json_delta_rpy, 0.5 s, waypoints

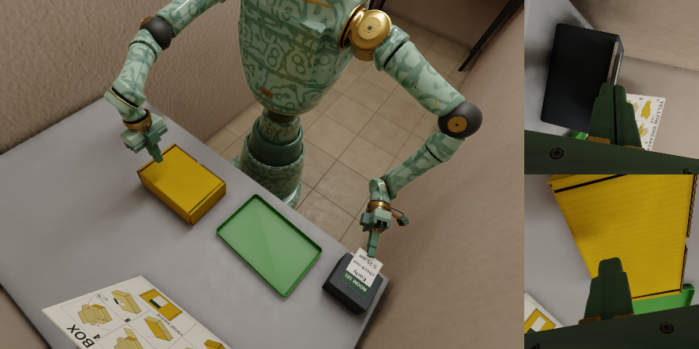R 583 -72 162, 1 26 -97, -100 0 -1, 0. L 385 577 84, 92 33 -19, 21 0 98, 0. Base. Camera 833 430 876, -48 -27 -84, -61 79 9

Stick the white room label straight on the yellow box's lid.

{"right": {"position": {"x": -0.3, "y": 0.0, "z": 0.1}}, "left": {"position": {"x": -2.0, "y": -15.6, "z": 61.4}, "rotation": {"roll": 0.1, "pitch": 0.1, "yaw": 0.0}}, "base": {"forward": 0.1, "left": -0.1, "turn_left": 0.0}}
